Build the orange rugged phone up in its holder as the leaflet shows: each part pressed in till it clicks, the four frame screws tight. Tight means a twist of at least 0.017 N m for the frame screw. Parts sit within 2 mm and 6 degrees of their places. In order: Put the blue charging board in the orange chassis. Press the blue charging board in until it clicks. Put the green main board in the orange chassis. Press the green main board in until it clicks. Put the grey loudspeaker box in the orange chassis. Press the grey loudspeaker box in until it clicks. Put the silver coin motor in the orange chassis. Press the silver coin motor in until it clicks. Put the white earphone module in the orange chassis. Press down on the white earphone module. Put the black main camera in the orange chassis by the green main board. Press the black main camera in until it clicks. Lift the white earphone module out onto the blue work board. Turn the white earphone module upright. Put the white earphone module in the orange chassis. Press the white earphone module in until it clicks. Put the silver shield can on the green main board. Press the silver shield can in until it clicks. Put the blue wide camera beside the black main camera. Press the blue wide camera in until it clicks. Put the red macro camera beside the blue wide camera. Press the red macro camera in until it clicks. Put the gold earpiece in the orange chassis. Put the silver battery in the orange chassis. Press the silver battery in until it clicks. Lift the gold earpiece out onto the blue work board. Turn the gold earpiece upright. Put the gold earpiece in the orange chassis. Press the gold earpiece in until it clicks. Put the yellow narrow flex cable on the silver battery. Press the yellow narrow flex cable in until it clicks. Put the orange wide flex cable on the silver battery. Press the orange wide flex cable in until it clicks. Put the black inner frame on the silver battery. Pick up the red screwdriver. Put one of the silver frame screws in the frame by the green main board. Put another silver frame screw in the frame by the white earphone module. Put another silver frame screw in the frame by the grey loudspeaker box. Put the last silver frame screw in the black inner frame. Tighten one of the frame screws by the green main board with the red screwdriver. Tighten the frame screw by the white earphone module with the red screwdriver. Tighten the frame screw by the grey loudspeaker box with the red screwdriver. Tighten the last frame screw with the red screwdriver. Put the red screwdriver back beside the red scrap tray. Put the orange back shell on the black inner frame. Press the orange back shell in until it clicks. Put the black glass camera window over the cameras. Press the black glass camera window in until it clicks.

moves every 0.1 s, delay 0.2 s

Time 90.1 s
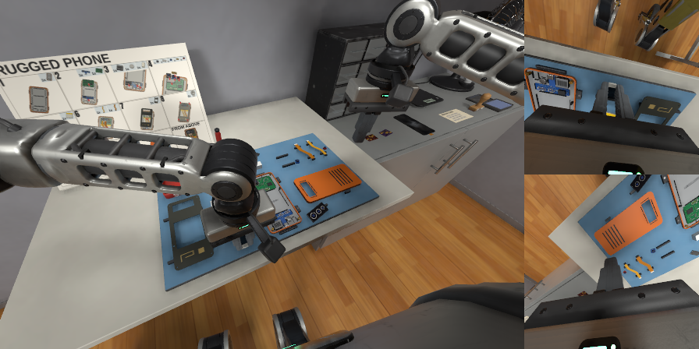C547 R557569341500600500400500498000e611532296 L492598291500600500409500459014e421534288 E485547

hold
L500499501
L500496501
L500491500
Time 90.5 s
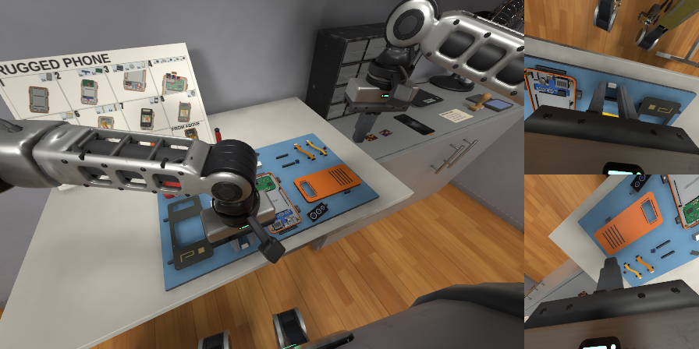C547 R557569341500600500400500498000e611532296 L492598291500600500409500459022e421534288 E485547

L500487499
L500485500
L500490500
hold
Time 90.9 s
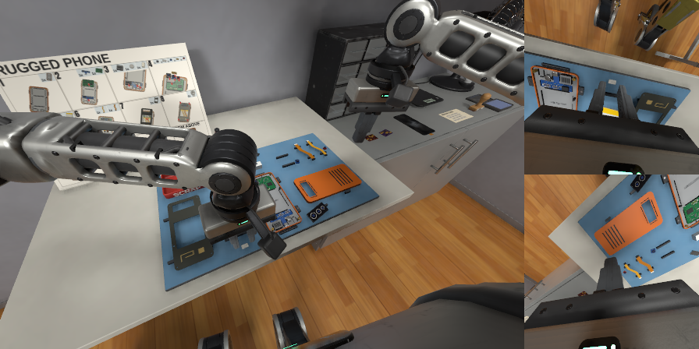C547 R557569341500600500400500498000e611532297 L492594291500600500409500459022e420533288 E485547

hold
L500499500502509497500
L501497500504518493494
L501498499507525490500
